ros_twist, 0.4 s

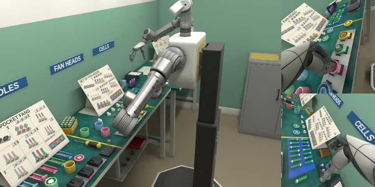R 571 -499 288, 0 0 -100, 71 71 0, 104, tips 9 -10 133, 25 112 135, 6 113 135, -11 113 131. L 391 120 55, 0 -1 -100, -71 70 -1, 12, tips 16 -37 134, 26 -65 135, 7 -64 135, -11 -46 60. Base. Camera -268 1404 863, 37 -84 -40, -92 -39 -4

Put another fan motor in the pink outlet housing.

right_twist: {linear: {x: 0.000, y: 0.000, z: 0.000}, angular: {x: 0.00, y: 0.00, z: 0.00}}
right_gripper: {position: 0.104}
right_thumb: {thumb_x: 0.000, thumb_y: 0.000, thumb_z: 0.000}
right_index: {index_x: 0.000, index_y: 0.000, index_z: 0.000}
right_middle: {middle_x: 0.000, middle_y: 0.000, middle_z: 0.000}
right_ring: {ring_x: 0.000, ring_y: 0.000, ring_z: 0.000}
left_twist: {linear: {x: 0.001, y: 0.000, z: -0.029}, angular: {x: 0.00, y: 0.00, z: 0.00}}
left_gripper: {position: 0.000}
left_thumb: {thumb_x: 0.000, thumb_y: 0.000, thumb_z: 0.000}
left_index: {index_x: 0.000, index_y: 0.000, index_z: 0.000}
left_middle: {middle_x: 0.000, middle_y: 0.000, middle_z: 0.000}
left_ring: {ring_x: 0.000, ring_y: 0.000, ring_z: 0.000}
cmd_vel: {linear: {x: 0.000, y: 0.000}, angular: {z: 0.000}}
